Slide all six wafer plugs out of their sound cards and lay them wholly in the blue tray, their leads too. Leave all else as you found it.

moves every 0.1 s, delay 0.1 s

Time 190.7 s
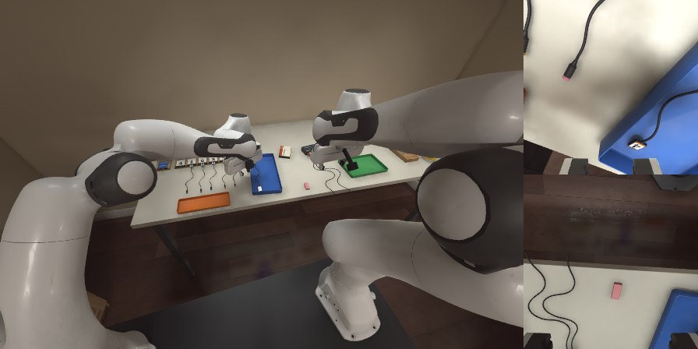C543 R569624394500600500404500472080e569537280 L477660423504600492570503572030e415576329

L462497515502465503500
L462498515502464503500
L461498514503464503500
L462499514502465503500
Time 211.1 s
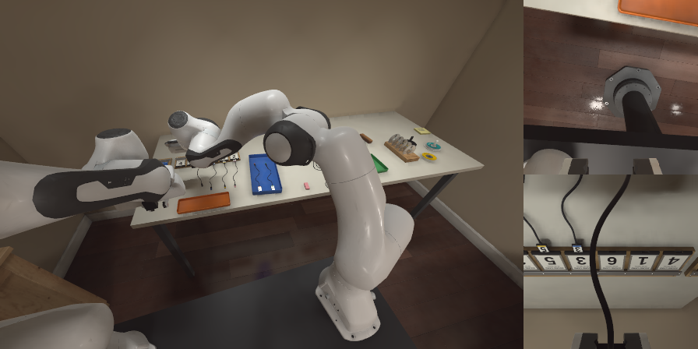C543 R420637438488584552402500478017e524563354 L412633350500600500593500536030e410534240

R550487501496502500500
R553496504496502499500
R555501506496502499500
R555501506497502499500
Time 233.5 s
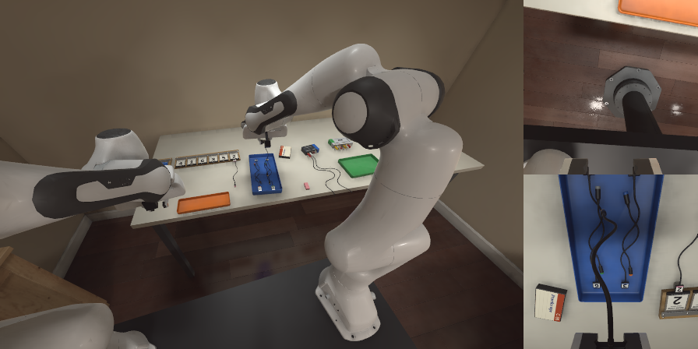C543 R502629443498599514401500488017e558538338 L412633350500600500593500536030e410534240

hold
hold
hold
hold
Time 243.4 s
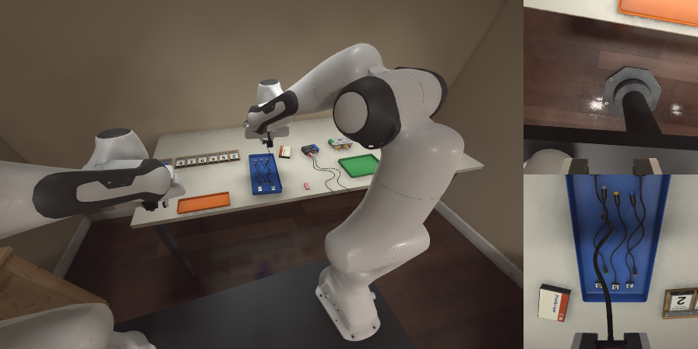C543 R504629443498599514401500488017e558537338 L412633350500600500593500536030e410534240

hold
hold
hold
R500511500
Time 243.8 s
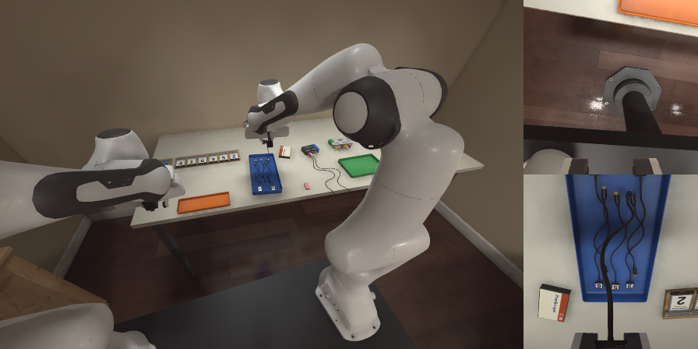C543 R504629443498599514401500488017e558537338 L412633350500600500593500536030e410534240

R500524501
R500535506
R500537512
R499535522
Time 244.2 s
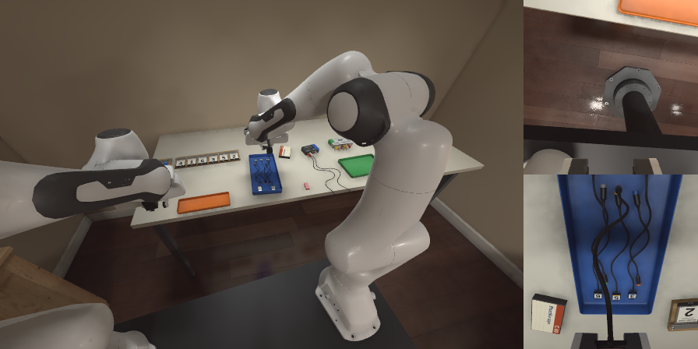C543 R504641445499599514401500488017e557540342 L412633350500600500593500536030e410534240

R498532532
R498530536
R498530535
R498530533
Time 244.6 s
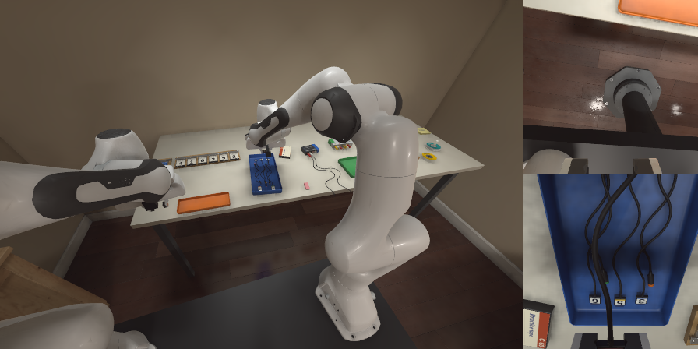C543 R503655458499599513401500488017e554549357 L412633350500600500593500536030e410534240

R499532530
R500534525
R499534519
R499529511
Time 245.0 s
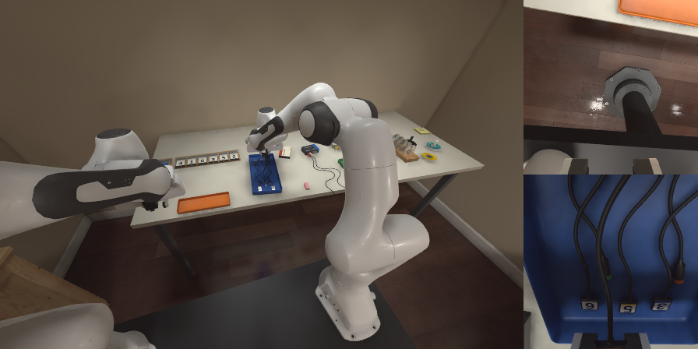C543 R503670470499599513401500488017e551562370 L412633350500600500593500536030e410534240

R500522504
R500511501
R500504500
hold
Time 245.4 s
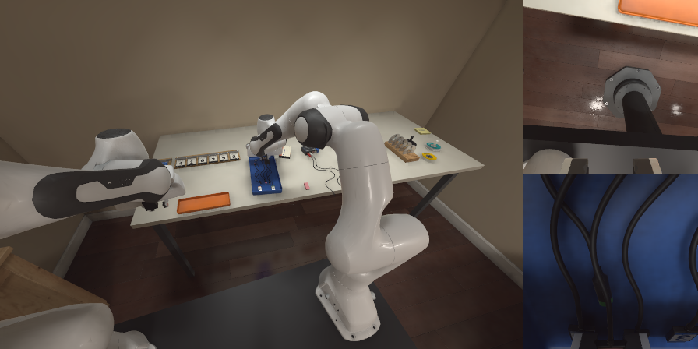C543 R503678472498599514401500488017e549569374 L412633350500600500593500536030e410534240

hold
hold
R500500500500500500515
hold
hold
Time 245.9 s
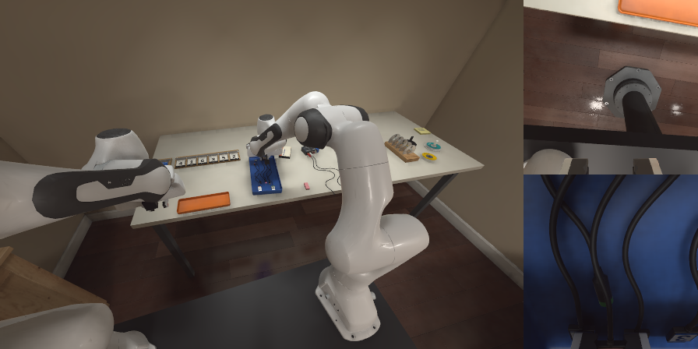C543 R503678472498599514401500488017e549569374 L412633350500600500593500536030e410534240

hold
hold
hold
hold
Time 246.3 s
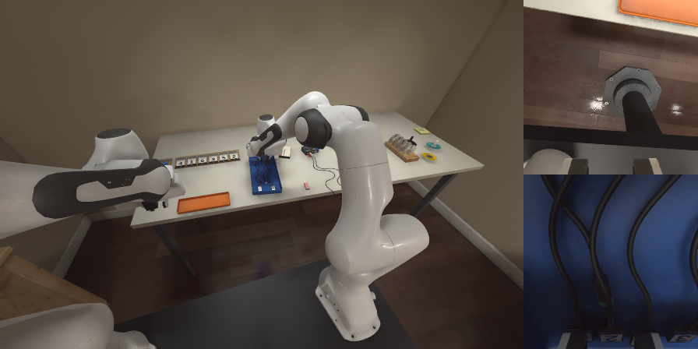C543 R503678472498599514401500488032e549569374 L412633350500600500593500536030e410534240

hold
R500497500
R500486500
R500473500
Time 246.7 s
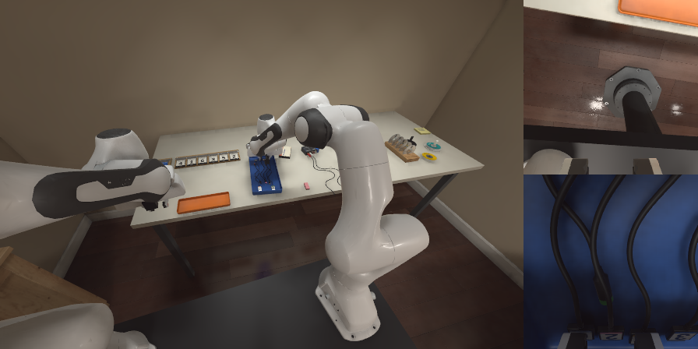C543 R503677472499599514401500488032e549569374 L412633350500600500593500536030e410534240

R503461498
R508456496
R517454492e516473480
R524456488
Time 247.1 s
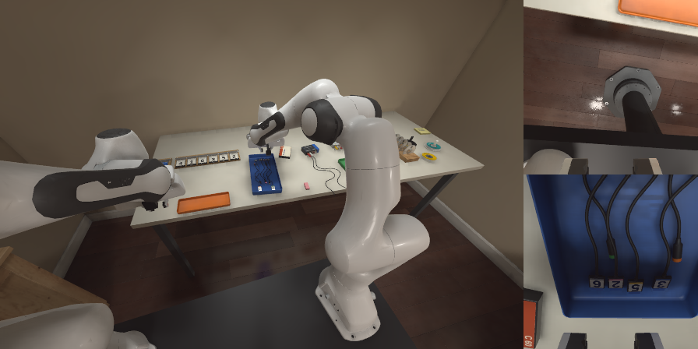C543 R505659471498599515401500488032e552560368 L412633350500600500593500536030e410534240

R529457486
R527460485
R522469488
R517479492
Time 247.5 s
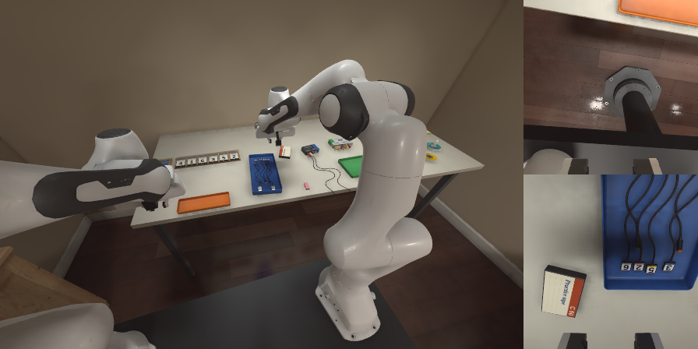C543 R517641465498599515401500488032e559548357 L412633350500600500593500536030e410534240

R509489496
hold
hold
hold
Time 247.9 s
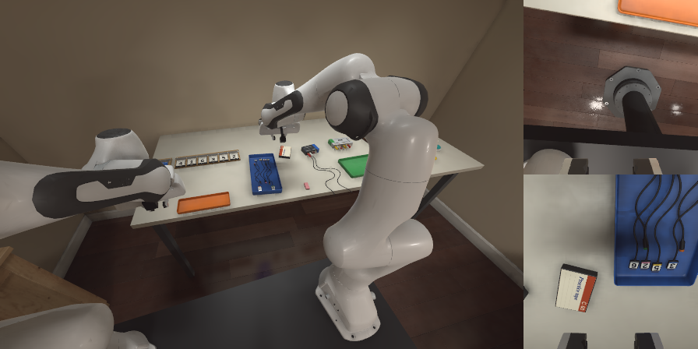C543 R520637463498599514401500488032e561544352 L412633350500600500593500536030e410534240

R500500500
hold
hold
hold
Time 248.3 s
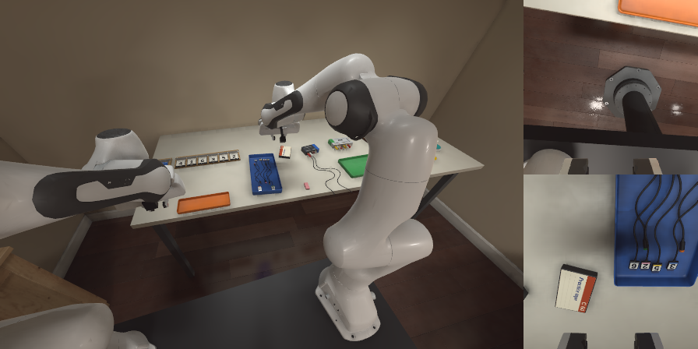C543 R520637463498599514401500488032e561544352 L412633350500600500593500536030e410534240

hold
hold
hold
hold
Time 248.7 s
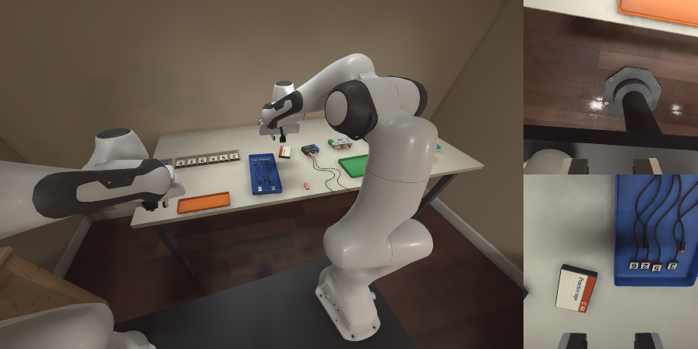C543 R520637463498599514401500488032e561544352 L412633350500600500593500536030e410534240

done
